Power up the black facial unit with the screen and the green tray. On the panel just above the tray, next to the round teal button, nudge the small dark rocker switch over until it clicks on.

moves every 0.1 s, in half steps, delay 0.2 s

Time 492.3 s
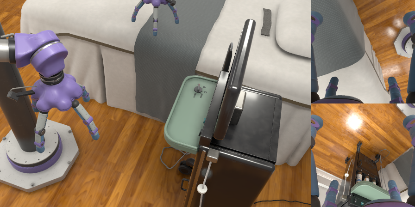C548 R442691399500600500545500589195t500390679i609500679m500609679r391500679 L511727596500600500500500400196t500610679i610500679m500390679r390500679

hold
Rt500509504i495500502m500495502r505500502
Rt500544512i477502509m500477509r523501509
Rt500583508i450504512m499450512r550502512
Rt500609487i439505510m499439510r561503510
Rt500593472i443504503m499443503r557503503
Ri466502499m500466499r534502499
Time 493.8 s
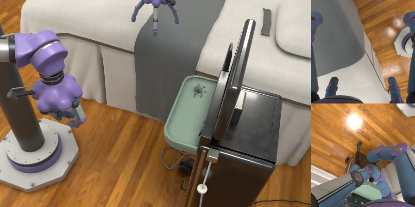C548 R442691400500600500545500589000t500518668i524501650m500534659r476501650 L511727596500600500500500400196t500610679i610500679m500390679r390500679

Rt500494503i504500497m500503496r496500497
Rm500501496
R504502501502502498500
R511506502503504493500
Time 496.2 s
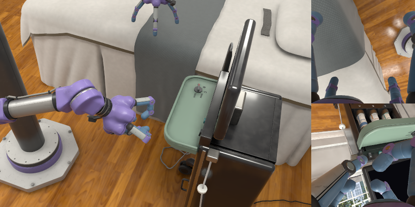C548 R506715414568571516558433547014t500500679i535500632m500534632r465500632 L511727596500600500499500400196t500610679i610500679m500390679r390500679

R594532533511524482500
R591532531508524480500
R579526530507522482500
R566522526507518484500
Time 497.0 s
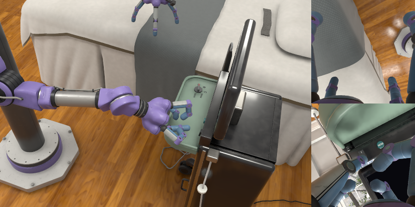C548 R541726425585552503550416519014t500500679i535500632m500534632r465500632 L511727596500600500500500400196t500610679i610500679m500390679r390500679

R500500500
hold
hold
R502504500
R504508499
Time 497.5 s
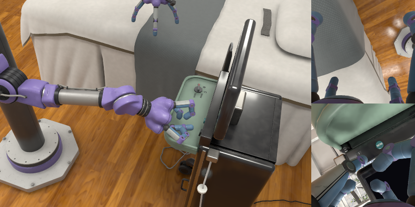C548 R543726426587550501549415518014t500500679i535500632m500534632r465500632 L511727596500600500499500400196t500610679i610500679m500390679r390500679

R504510497
R504508497
R504508497
R506508499
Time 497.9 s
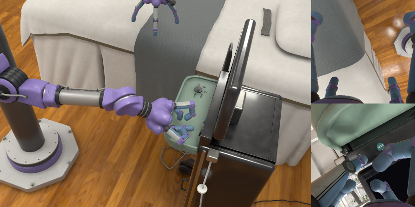C548 R544728425587550501549415518014t500500679i535500632m500534632r465500632 L511727596500600500500500400196t500610679i610500679m500390679r390500679

R506510499
R506510499
R506510497
R506508497
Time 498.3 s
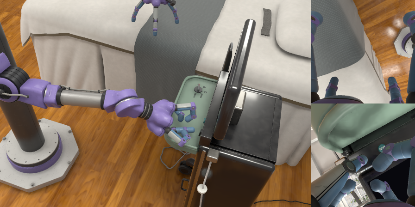C548 R545729425587550501549415518014t500500679i535500632m500534632r465500632 L511727596500600500500500400196t500610679i610500679m500390679r390500679

R506508499
R508506499
R508506499
R507506497
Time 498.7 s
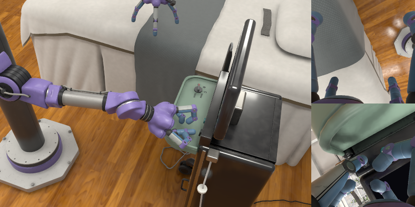C548 R546732424587550501549415518014t500500679i535500632m500534632r465500632 L511727596500600500500500400196t500610679i610500679m500390679r390500679

R507504497
R509502496
R512500498
R512500498
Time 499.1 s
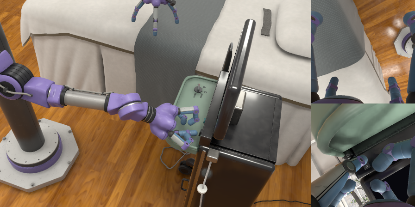C548 R548733424587550501549415518014t500500679i535500632m500534632r465500632 L511727596500600500500500400196t500610679i610500679m500390679r390500679

R509500496
R509500496
R511498496
R500500500
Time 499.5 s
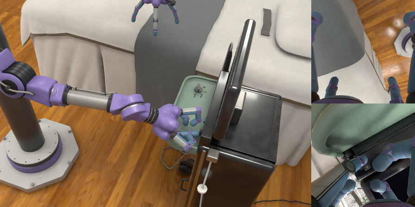C548 R550733423586550501549415518014t500500679i535500632m500534632r465500632 L511727596500600500500500400196t500610679i610500679m500390679r390500679

R498498500
hold
hold
hold
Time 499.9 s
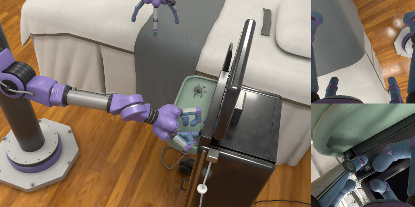C548 R549733423587550501549415518014t500500679i535500632m500534632r465500632 L511727596500600500500500400196t500610679i610500679m500390679r390500679

R502500500
R498498500
R481494506500500502500
R459488508501502504500t500500499
R434472506500502508500
R420450499498502511500
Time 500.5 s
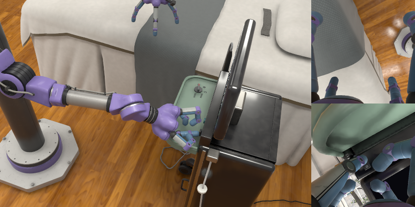C548 R548732424586550501549415518015t500500679i535500632m500534632r465500632 L511727596500600500500500400196t500610679i610500679m500390679r390500679

R419430493498500511500t500500501
R427424489500500510500
R441428491500500510500
R454438492500500510500
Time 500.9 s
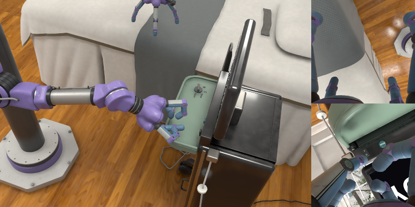C548 R533723424583556499555418518015t500499679i535500632m500534632r465500632 L511727596500600500500500400196t500610679i610500679m500390679r390500679

R465454498500500508500
R476466501499500506500
R488482502501500504500
hold
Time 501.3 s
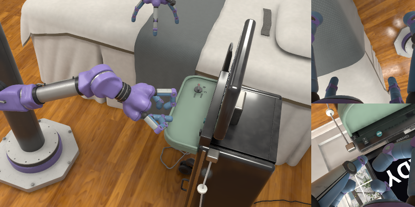C548 R521709423579561498560422518014t500500679i535500632m500534632r465500632 L511727596500600500500500400196t500610679i610500679m500390679r390500679

hold
hold
Rt500499500i500500501m500500501
Rt500484506i504500513m500504513r496500513
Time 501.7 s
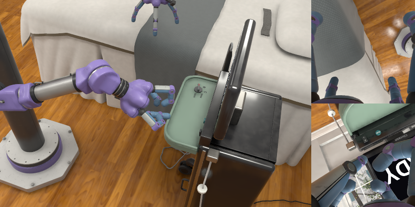C548 R521708423578562498561423518014t500500679i535500632m500534632r465500632 L511727596500600500500500400196t500610679i610500679m500390679r390500679

Rt500448512i524500537m500524537r476500537
Rt500420507i555500545m500555545r445500545
Rt500412494i568500531m500569531r432500531
Rt500442490r449500511
